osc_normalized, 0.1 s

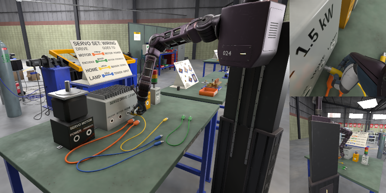R 275 -498 46, 65 -14 -75, -75 -23 -61, 4, tips 14 27 91, 15 49 93, 6 38 53, -9 36 47, -18 35 43. Base. Camera 808 360 471, -56 -78 -29, -81 59 -1

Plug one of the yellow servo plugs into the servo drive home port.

[0.005, -0.008, -0.002, 0.016, -0.003, -0.021, 1.00, 0.000, 0.000, 0.000, 0.000, 0.000, 0.000, 0.000, 0.000, 0.000, 0.000, 0.000, 0.000, 0.000, 0.000, 0.000, 0.000, 0.000, 0.000]
